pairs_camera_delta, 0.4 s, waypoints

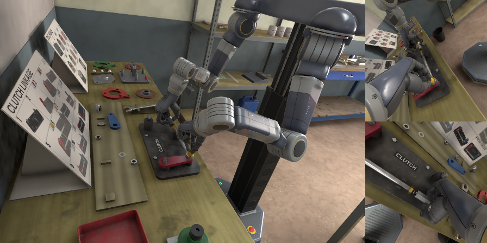R -52 4 951, 19 77 61, -92 36 -17, 7, tips 18 31 106, 18 62 108, 6 45 62, -10 43 56, -22 42 51. L 30 90 744, -18 83 53, 34 56 -76, 2, tips 15 -38 124, 24 -55 125, 6 -55 125, -10 -40 66, -22 -40 59. Base. Camera 527, 15 -85 -51

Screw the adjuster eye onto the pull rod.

R: position x=+2 y=+6 z=-9 rotation rx=-0.4 ry=-0.4 rz=+0.9 grip=-7 thumb thumb_x=+0 thumb_y=+4 thumb_z=-2 index index_x=+1 index_y=-8 index_z=-5 middle middle_x=+0 middle_y=-1 middle_z=+0 ring ring_x=+0 ring_y=+0 ring_z=+0 little little_x=+1 little_y=-1 little_z=+1 | L: position x=-1 y=+10 z=+4 rotation rx=-0.1 ry=+0.3 rz=-0.8 grip=+9 thumb thumb_x=+0 thumb_y=+0 thumb_z=+0 index index_x=+0 index_y=+0 index_z=+0 middle middle_x=+0 middle_y=-17 middle_z=+7 ring ring_x=+0 ring_y=+0 ring_z=+0 little little_x=+1 little_y=+0 little_z=+0 | base forward=+0 left=+0 turn_left=+0.0
